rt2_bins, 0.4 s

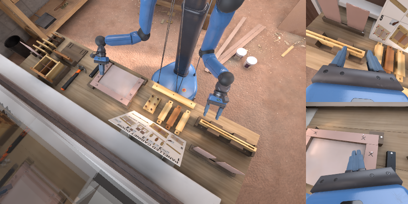R 547 -400 857, 69 24 -68, 34 -94 1, 2. L 470 420 927, 75 16 -64, 21 -98 0, 60. Base. Camera 797 289 1739, -26 -24 -93, -52 85 -7

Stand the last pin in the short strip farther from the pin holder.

0 107 202 130 126 128 186 255 128 128 128 128 128 128 93 128 128 128
